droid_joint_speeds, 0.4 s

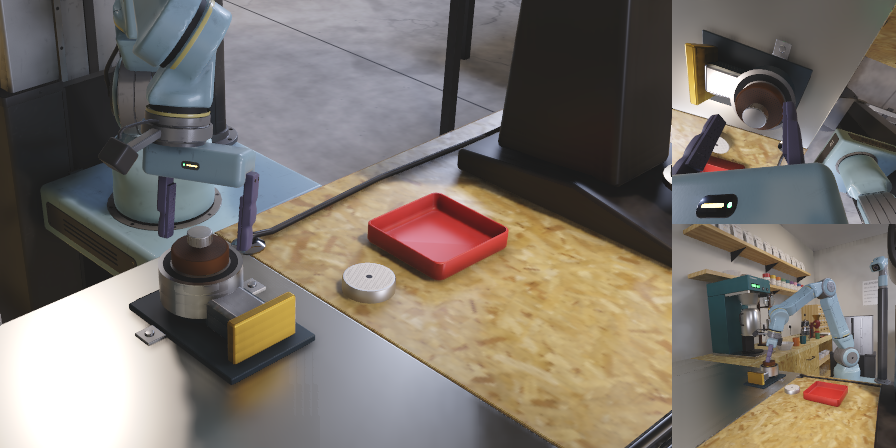R joints 47 14 18 108 -30 54 -154, 450 -273 1019, 14 -23 -96, -87 -49 -1, 72. Torso joints 441. Camera 1244 -851 1597, -60 62 -51, 70 71 3

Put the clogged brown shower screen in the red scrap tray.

[-0.03, -0.02, -0.03, 0.16, -0.09, -0.30, 0.14, 0.00, 0.000]
